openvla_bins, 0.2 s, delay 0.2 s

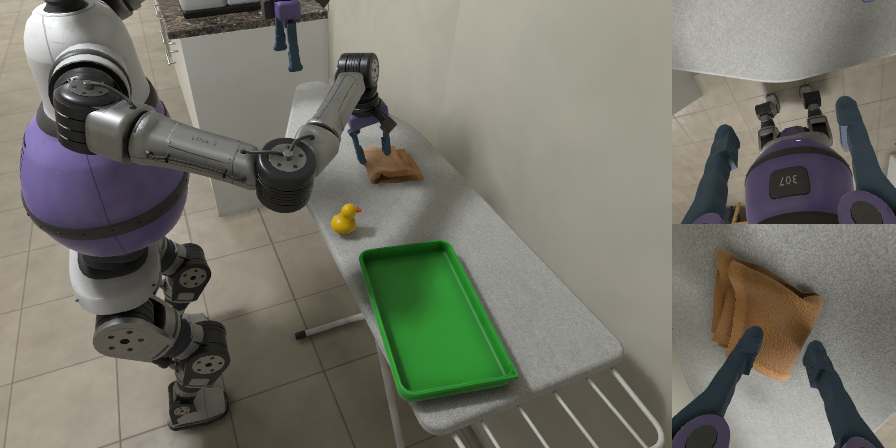R 87 -167 1106, 20 68 71, -93 35 -7, 44. L -106 -368 1039, 0 74 68, 36 63 -69, 100. Camera 1563, 0 -74 -68

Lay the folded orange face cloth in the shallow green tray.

151 122 136 124 118 139 113 128 128 128 128 128 128 255
